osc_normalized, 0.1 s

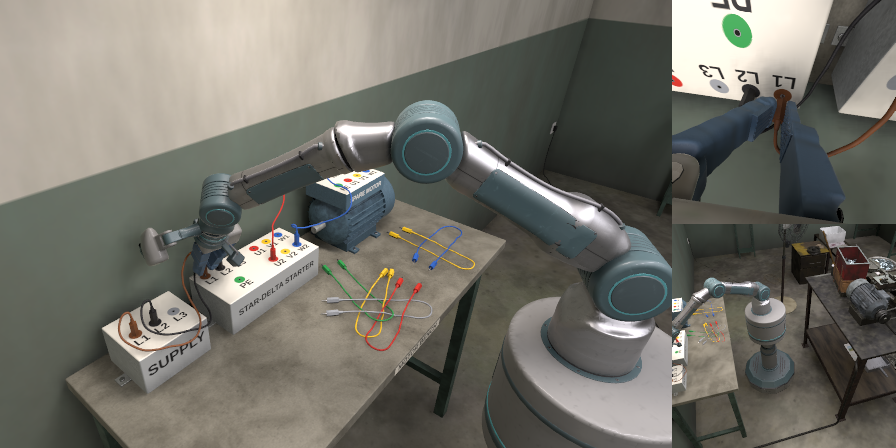R 634 534 118, 48 8 -87, -13 99 2, 11. Base. Camera -196 765 731, 70 -50 -52, -56 -83 4

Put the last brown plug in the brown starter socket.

[-0.007, -0.001, -0.009, 0.009, -0.029, 0.001, 1.00, 0.000, 0.000, 0.000]
